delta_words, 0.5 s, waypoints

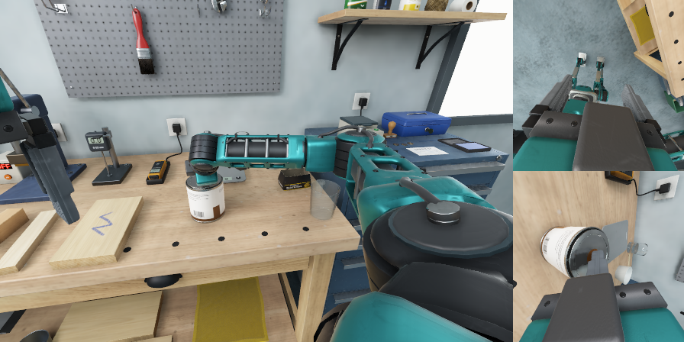R -151 321 591, -22 66 72, -19 -75 63, 0. L -209 129 134, 0 100 0, 58 0 81, 94. Camera 1335, 0 46 89, 100 0 0

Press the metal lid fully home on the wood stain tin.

R down 41 tipnear 1 L right 2 down 1 near 4 tipaway 0
